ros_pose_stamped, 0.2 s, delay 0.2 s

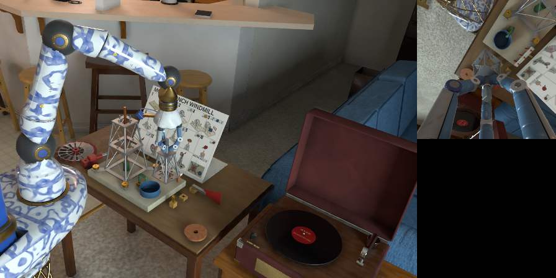R 324 -305 289, 0 0 -100, 99 -15 0, 10, tips 0 -12 146, 12 7 146, -11 7 146. Base. Camera -702 -831 1009, 81 30 -51, 39 -92 8
pose: {position: {x: 0.3238, y: -0.3051, z: 0.2887}, orientation: {x: 0.757, y: 0.654, z: -0.001, w: 0.000}}
gripper: {position: 0.0101}
thumb: {thumb_x: 0.0000, thumb_y: -0.0122, thumb_z: 0.1460}
index: {index_x: 0.0119, index_y: 0.0072, index_z: 0.1462}
middle: {middle_x: -0.0113, middle_y: 0.0066, middle_z: 0.1460}
base: {forward: 0.0000, left: 0.0000, turn_left: 0.000}

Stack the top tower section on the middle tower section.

pose: {position: {x: 0.3516, y: -0.2434, z: 0.3598}, orientation: {x: 0.752, y: 0.659, z: -0.001, w: -0.004}}
gripper: {position: 0.0000}
thumb: {thumb_x: 0.0000, thumb_y: 0.0015, thumb_z: 0.1388}
index: {index_x: -0.0058, index_y: -0.0037, index_z: 0.1350}
middle: {middle_x: 0.0061, middle_y: -0.0037, middle_z: 0.1347}
base: {forward: -0.0002, left: -0.0002, turn_left: 0.000}
